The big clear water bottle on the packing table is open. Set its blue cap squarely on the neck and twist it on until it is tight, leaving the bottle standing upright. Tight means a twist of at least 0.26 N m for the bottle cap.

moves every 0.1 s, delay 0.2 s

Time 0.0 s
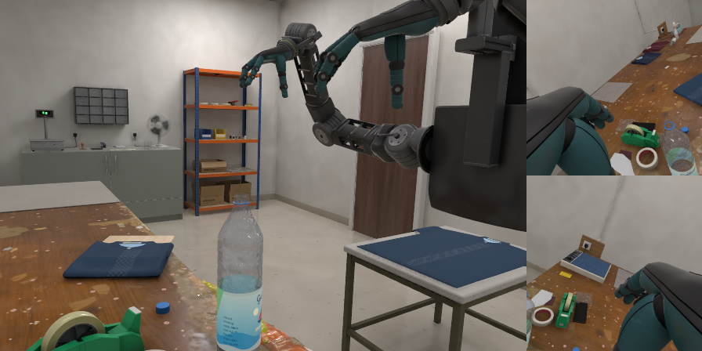C509 R503481517492595470414478454096t515488623i521606624m504606625r487607622e560509592 L536491399482596521598520494096t515512623i521394624m504394625r487393622e623512348

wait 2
Ri501500500r500489501
Ri502500500m501500500r500458494
Rm502500500r502436467
Rm502500500r503448447
Ri501500500r502476456
Rr501496478
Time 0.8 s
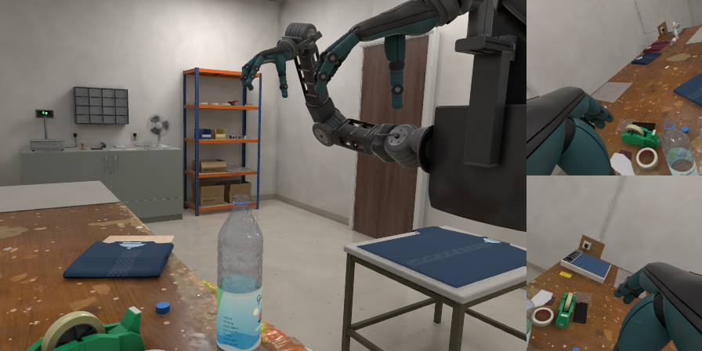C509 R503481517492595470414478454096t515488623i523605624m505606625r488565615e560509592 L536491399482596521598520494096t515512623i521394624m504394625r487393622e623512348

Rr500499493
Rr500500495
Lt500501499i500498499
Lt500508497i500491496m500495498r500498499
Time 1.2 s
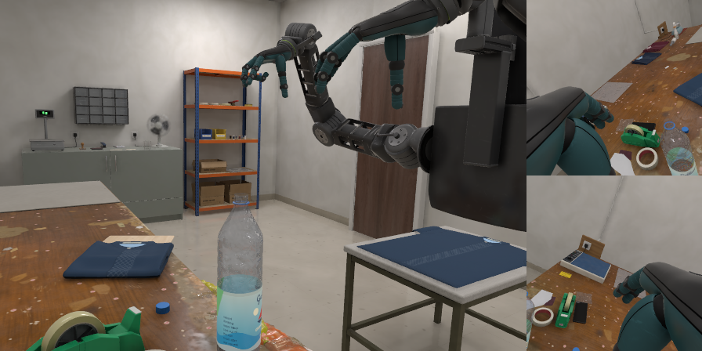C509 R503481517492595470414478454096t515488623i524605624m506606625r490540570e560509592 L536491399482596521598520494096t515512623i521394624m504394625r487393622e623512348

Lt499515492i500485492m500486492r500491495
Lt501520487i500479486m500484489r500485490
Lt502518486i500481485m500484488r500483488
Lt500511490m500491492
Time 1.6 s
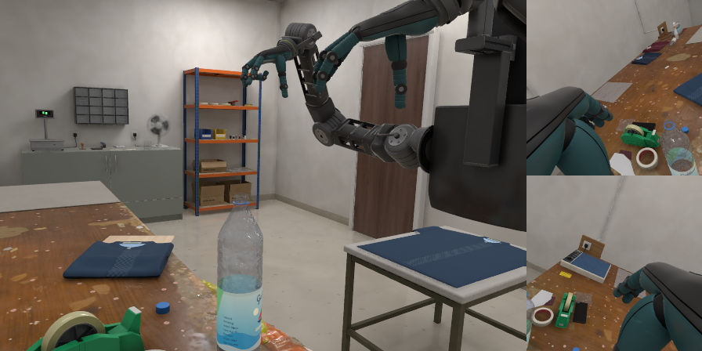C509 R503481517492595470414478454096t515488623i524605624m506606625r490540567e560509592 L536491399482596521598520494096t515519620i521389622m504389623r487391620e623512348

Lt499506494m500492493r500492494
Lr500494495
Rt500501500i500499500m500499500 Lt500499500i500502501m500499499r500498498
R499503499500500501500t500512501i500485501m500488500 L499502500501499500500t500491508i500511509m500508508r500505504
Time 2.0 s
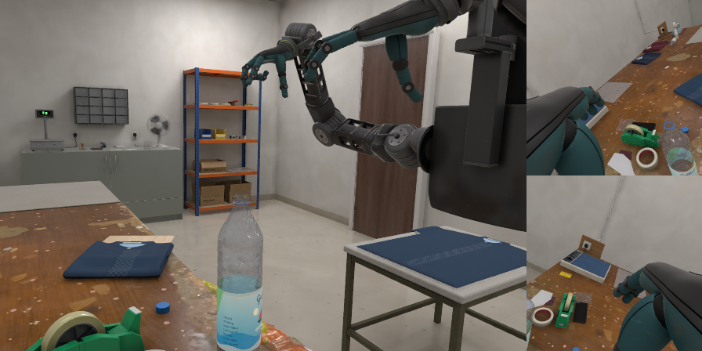C509 R503481517492595470414478454096t515488623i524605624m506606625r490540567e560509592 L536491399482596521598520494096t515536607i521371608m504373611r487374608e623512348

R496508497501500503500i500485501 L498505501502499501500i500502501m500501500r500505504
R492518493502501505500t500514501i500487500m500488500 L497511502505497502500t500489507i500506503m500503501r500505504
R487529490503502508500t500511500i500489500m500488500 L495517504508495502500t500498501i500504503m500505504r500505504
R483538486504502511500t500511500i500495500m500488500 L493524505510493502500i500503503m500503504
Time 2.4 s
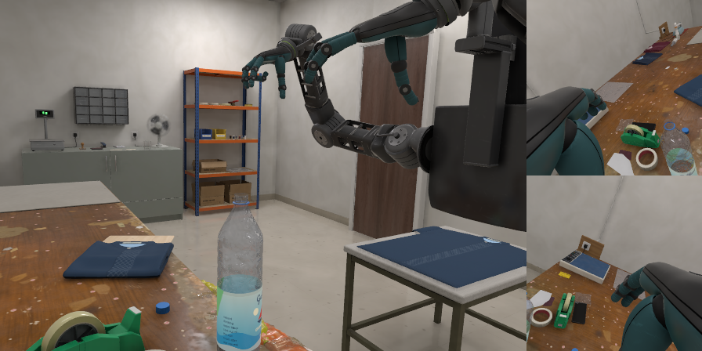C509 R503482517490595470414476454083t515497624i524593626m506597625r490540567e559512592 L536492399482596522598520495096t515530612i521377613m504375613r487375609e623513348

R480544484504502512500t500506500i500495500m500495500 L491527506512492503500i500501502m500503503
R479547484505502512500t500501500i501500500 L491528506513492504500t500500501i500502502m500503502
R479548484505502511500t500507500i500495500m500497500r500500499 L491528507513492504500t500498501
R478548483505502511500t500499500i500499500m500499500 L492528507512492504500
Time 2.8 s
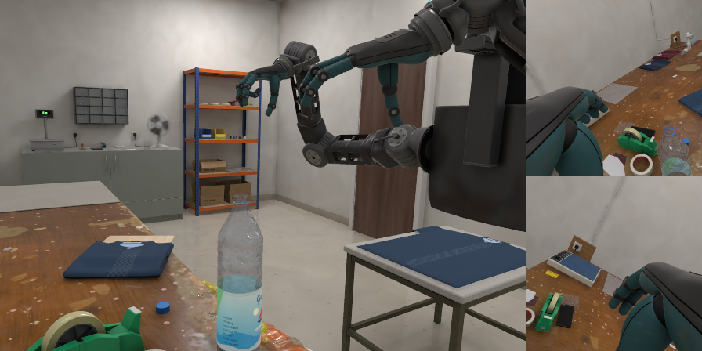C509 R495495512476594475417467455060t515509624i524584625m506584625r490540566e551530585 L533500401476591533597523506096t515528614i521379614m504378615r487380613e625521347

R477549483505502509500t500508500i499496500m500495500r500500499 L491529507512492504500t500493503i500507503m500503501
R476550483505502507500t500499500i500501500m500499500r500500501 L491529506512492504500t500500501i500501500m500500501
R476550483504502506500 L491529506513492504500t500501500i500499499m500499500
R476549482504501505500 L492528507513492503500m500499500
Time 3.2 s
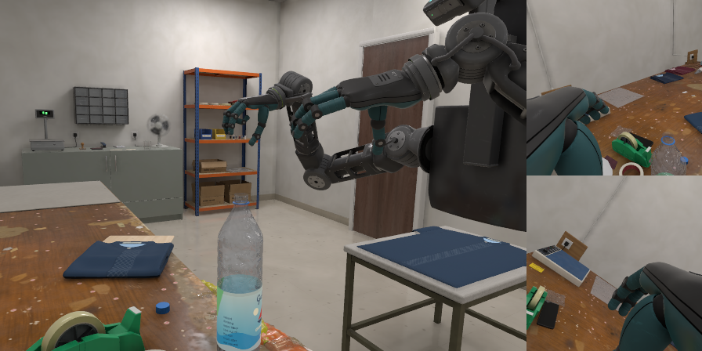C509 R486515505462591482421458454056t515512624i524582625m506583625r490540566e552548580 L529511404467583545594526521096t515525615i521382617m504381617r487380613e629532346

R476549482504501503500 L492529507513491503500
R475549482503500500500r500500499 L491529507512491504500e508525505
R474550483503500498500 L491529507512492504500
R474549482503500495500 L492529507512492504500
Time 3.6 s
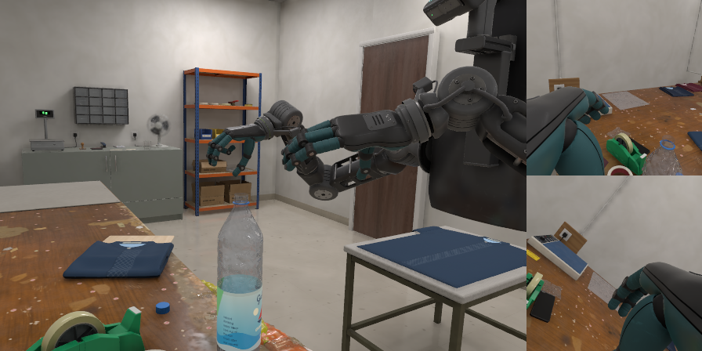C509 R476534498456589488423456453056t515512624i524582625m506582625r490540567e555556578 L526522407458573554590525536096t515525616i521381616m504381618r487380613e632543347

R475548482503500493500 L492530508513492504500
R474547483502500491500 L491530508513492504500
R474547483502500490500 L491529507512492503500
R475547483501499489500 L492529507512492503500
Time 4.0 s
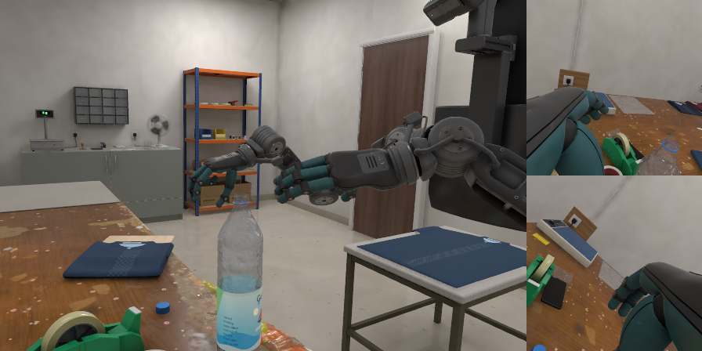C509 R466554491462592492421463451056t515512624i524582625m506582625r490540566e552560572 L522533411447560560583523550096t515526615i521381616m504381618r487380613e635555351

R476548483502499489500 L493530507512492504500
R476549484502500489500 L493531508513491504500e508533524
R477550485502500490500 L492531508513491504500e508532527
R477550485502500491500 L492530507512492504500e508532530
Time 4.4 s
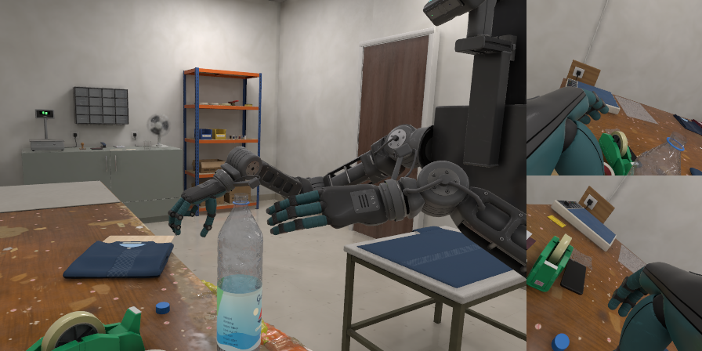C509 R456573485477597494417477450056t515512624i524582625m506582625r490540566e547564561 L518544414438547563576516563096t515526615i521381616m504381618r487380613e638568358

R478551486502500491500 L492531507512492504500e509532534
R480550487502500492500 L493530507512492503500e509530536
R482547488502500492500 L494528506511493503500e509527536
R486538490502500494500 L496523505509494502500e508521530
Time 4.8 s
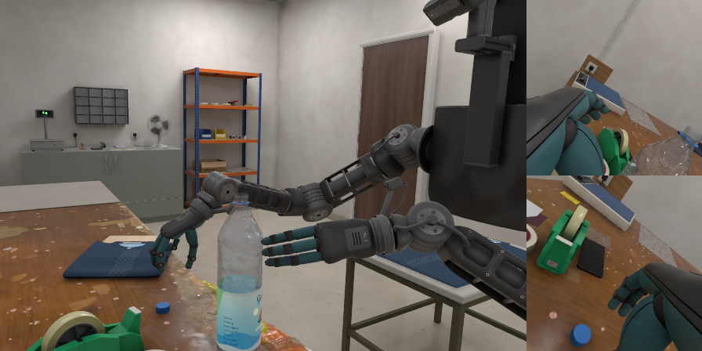C509 R447594479491600497414490450056t515512624i524582625m506582625r490540566e542567548 L515556417429532562568508573096t515526615i521381616m504381618r487380613e641580370

R491526493501500496500 L497516503506496502500
R495513497 L498508501503497501500
hold
R500501500
